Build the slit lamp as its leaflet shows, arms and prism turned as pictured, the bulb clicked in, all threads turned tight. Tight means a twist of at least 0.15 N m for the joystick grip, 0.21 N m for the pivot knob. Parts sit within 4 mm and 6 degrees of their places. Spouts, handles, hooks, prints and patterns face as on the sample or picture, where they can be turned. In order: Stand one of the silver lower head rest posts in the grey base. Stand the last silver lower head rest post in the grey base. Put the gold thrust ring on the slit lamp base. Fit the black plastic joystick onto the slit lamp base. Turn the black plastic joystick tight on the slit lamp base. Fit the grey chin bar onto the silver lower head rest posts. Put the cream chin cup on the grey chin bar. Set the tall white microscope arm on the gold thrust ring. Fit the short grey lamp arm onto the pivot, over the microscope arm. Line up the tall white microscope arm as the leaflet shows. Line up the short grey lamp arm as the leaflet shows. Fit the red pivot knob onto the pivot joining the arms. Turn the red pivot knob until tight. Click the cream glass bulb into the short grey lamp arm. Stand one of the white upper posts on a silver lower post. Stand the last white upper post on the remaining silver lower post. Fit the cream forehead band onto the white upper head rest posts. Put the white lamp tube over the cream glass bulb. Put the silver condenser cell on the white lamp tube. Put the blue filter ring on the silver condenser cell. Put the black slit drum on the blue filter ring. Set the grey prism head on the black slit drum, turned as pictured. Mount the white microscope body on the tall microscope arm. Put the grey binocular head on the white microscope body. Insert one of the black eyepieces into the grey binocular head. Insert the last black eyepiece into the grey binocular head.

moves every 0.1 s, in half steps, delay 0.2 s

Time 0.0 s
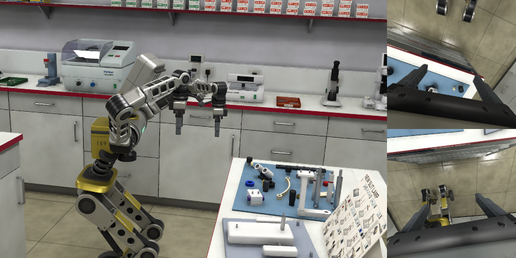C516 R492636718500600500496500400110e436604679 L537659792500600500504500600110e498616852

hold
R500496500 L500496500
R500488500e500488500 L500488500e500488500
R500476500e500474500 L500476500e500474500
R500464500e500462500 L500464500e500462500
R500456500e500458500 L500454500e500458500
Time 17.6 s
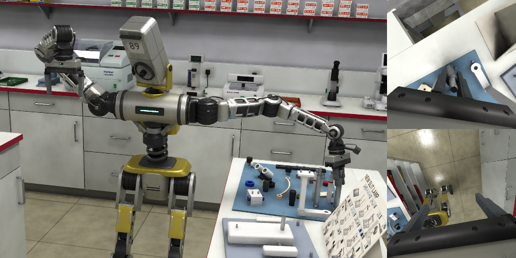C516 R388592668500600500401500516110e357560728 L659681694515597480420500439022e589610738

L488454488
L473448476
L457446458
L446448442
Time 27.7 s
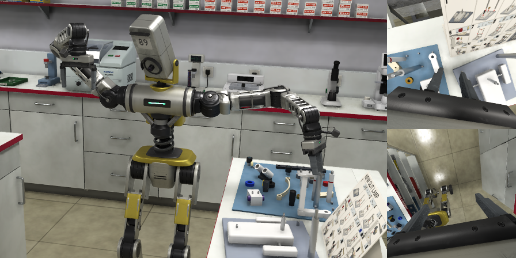C516 R393592702500600500402500518110e362560763 L627655666520597485441500419039e598598746

L539494602500494500500
L535500591500494500500
L529510575500494500500
L518524554
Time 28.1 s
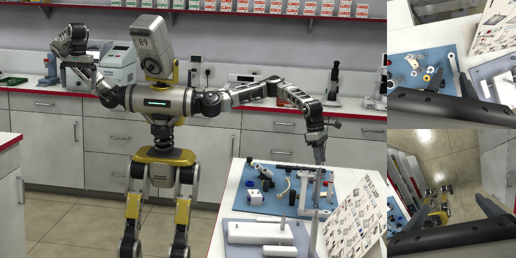C516 R393592702500600500402500518110e362560763 L635653687521597485445500417039e594591762

L512532533502496501500e497508518
L507524514
L503512503
L500506500
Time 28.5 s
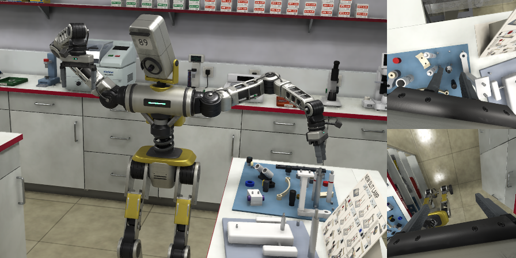C516 R393592702500600500402500518110e362560763 L639658698522597486447500415039e592592767

hold
hold
hold
L498522499
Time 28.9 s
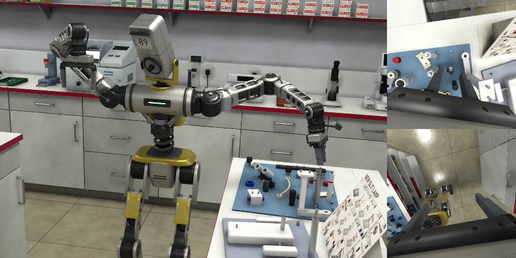C516 R393592702500600500402500518110e362560763 L639659698522597487448500415039e592592767

L498544499
L501558498
L501558498499502497500
L500554500
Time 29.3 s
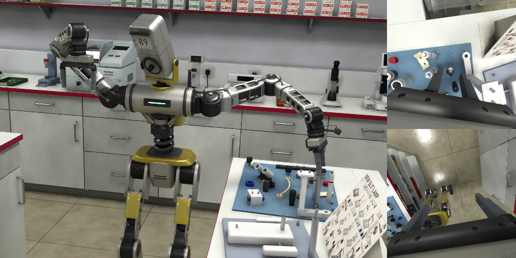C516 R393592702500600500402500518110e362560763 L639667698522597487448500415039e593593765

L499546502500500500500e506516492
L500542500
L500538500
L500524500
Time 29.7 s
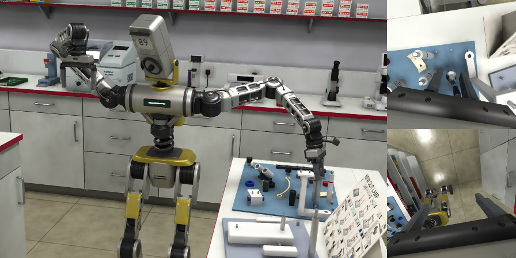C516 R393592702500600500402500518110e362560763 L639678697522597486447500415039e595596763

L500508500
hold
L500500500500500500461
L500500500
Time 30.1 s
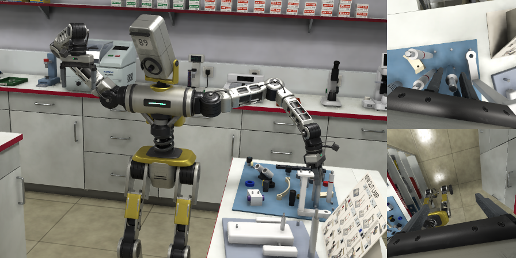C516 R393592702500600500402500518110e362560763 L639681698522597486447500415039e595597762

hold
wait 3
L500486500
L501470498
L501456487
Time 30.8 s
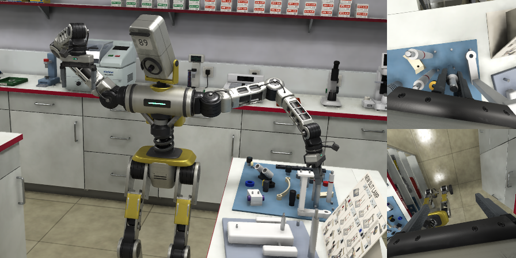C516 R393592702500600500402500518110e362560763 L639681698522597486447500415022e595597762

L502450470
L501450446
L501454426e515514454
L495456415e515518444
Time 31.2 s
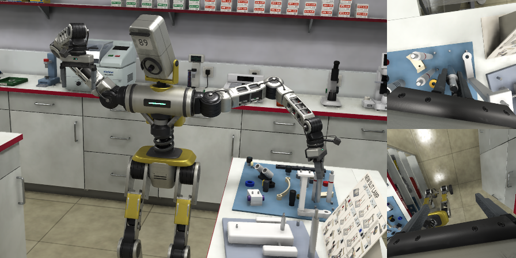C516 R393592702500600500402500518110e362560763 L639671693522597486447500415022e595595760

L487458409498498499500e513518438
L471466409e512524437
L459472413
L445482420
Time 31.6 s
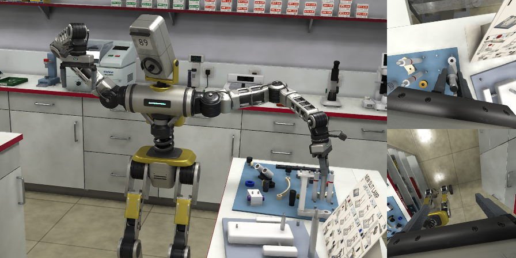C516 R393592702500600500402500518110e362560763 L637662675522597486448500415022e598600747

L435494429
L427506436
L424518444500498500500
L428526454
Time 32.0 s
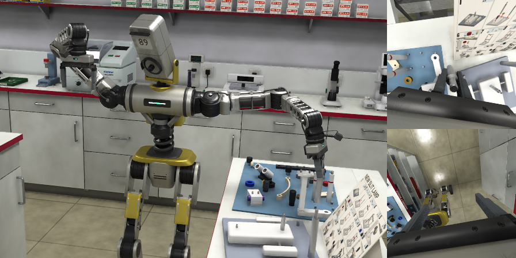C516 R393592702500600500402500518110e362560763 L625659659523596486448500415022e599605736

L441534466
L461540479
L479542489
L493528495
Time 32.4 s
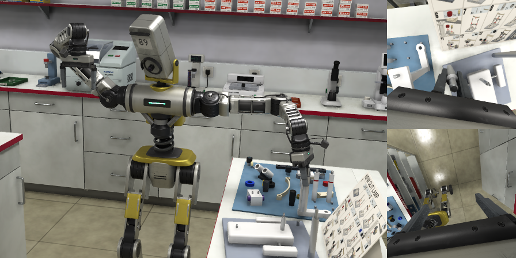C516 R393592702500600500402500518110e362560763 L611666650523596487449500414022e598609729

L498514499
L500504500
hold
L500500500
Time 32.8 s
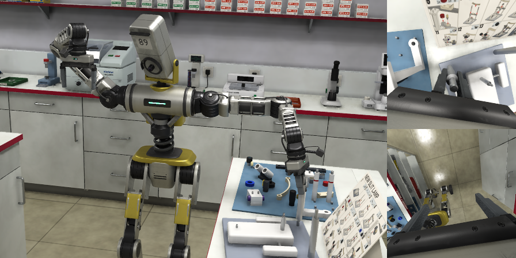C516 R393592702500600500402500518110e362560763 L609671649523596487449500414022e598610728

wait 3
L499500502
L497502501497500501500
hold
L500502500500500500500
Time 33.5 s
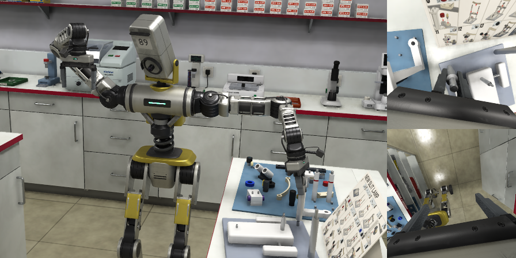C516 R393592702500600500402500518110e362560763 L609672649522596486449500414022e598610728

L500504500
L500506500
L500506500
L500508500
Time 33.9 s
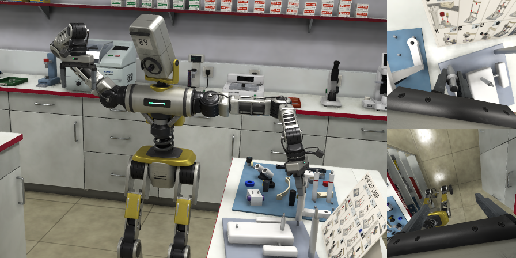C516 R393592702500600500402500518110e362560763 L609672649522596486449499414022e598610728

L500510500
L500510500
hold
L500508500
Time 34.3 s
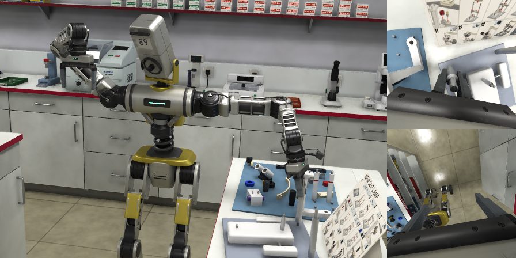C516 R393592702500600500402500518110e362560763 L609674649522596486449499414022e598610728

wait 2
L500516500
L500526500
L500528500
L500528500
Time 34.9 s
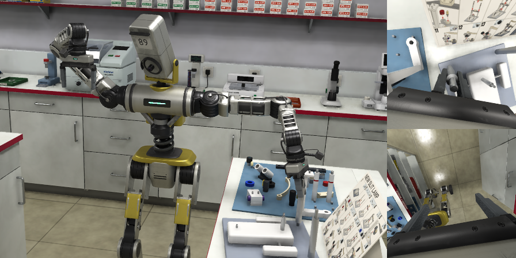C516 R393592702500600500402500518110e362560763 L609675649523596486449499414022e598610728

L501530498
L501530498
L501530498
L503530499
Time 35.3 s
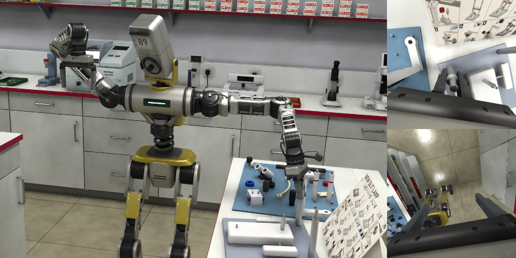C516 R393592702500600500402500518110e362560763 L609676649523596486449499414022e598611727

L503528499
hold
L500518500
L500510500
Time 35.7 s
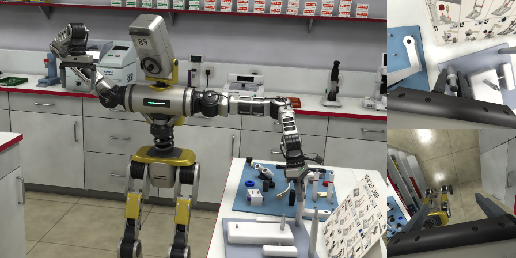C516 R393592702500600500402500518110e362560763 L609678649522596486449499414022e598611727

L500506500
L500504500500500500510
hold
L500502500
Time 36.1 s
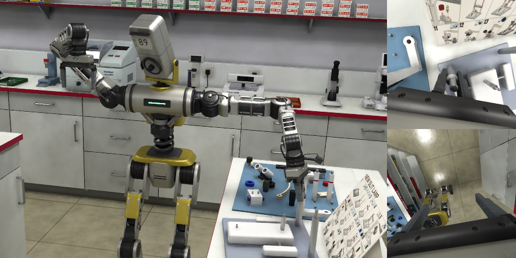C516 R393592702500600500402500518110e362560763 L609678649523596486449499414030e598611727

hold
hold
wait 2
L500474500
L500448500
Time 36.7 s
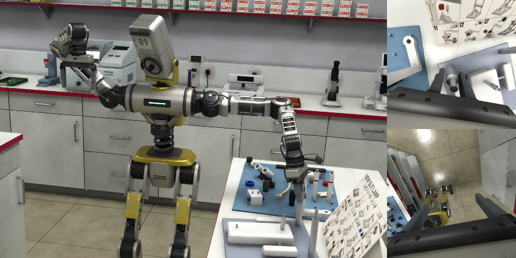C516 R393592702500600500402500518110e362560763 L609678649523596486449499414032e598611727

L499424502500496500500
L499416506501492503500
L504424517501490503500
L509440530502488501500
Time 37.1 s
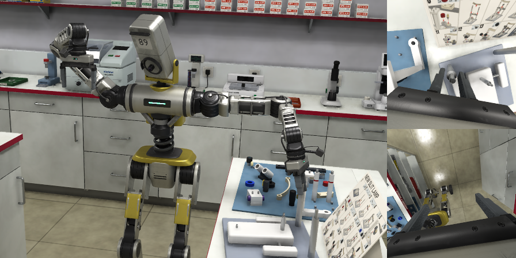C516 R393592702500600500402500518110e362560763 L609666649523596486450499413032e598609729

L514456549500484500500e505484539
L518468564499482502521e503476558
L524480582501482503500
L529488595502480501500
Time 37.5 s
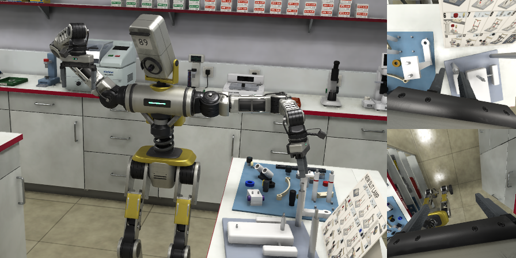C516 R393592702500600500402500518110e362560763 L611654657523597489460499409032e599605737

L531496600502478501500
L530502602501478503500e484472584
L527516599501478503500
L526530596502478501500
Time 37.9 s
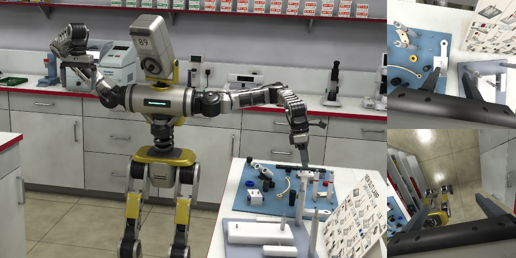C516 R393592702500600500402500518110e362560763 L617652677524597493474499403053e597597755

L523542593502478501500
L521552587500478500500e477494558
L517564581501478498500e481502549
L514572574501478498500
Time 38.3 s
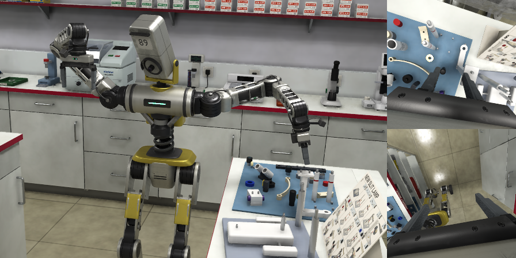C516 R393592702500600500402500518110e362560763 L623659698524597497490499400053e592594770

L514580565502478501500
L511586555502478501500
L510590543501478498500e506518496
L504592530501480498500e512526488
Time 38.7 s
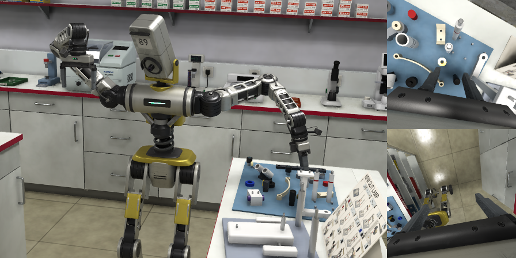C516 R393592702500600500402500518110e362560763 L626675713524597502507500400053e590595774

L504578517501484498500
L501560507501488498500
L499534502
L499516502
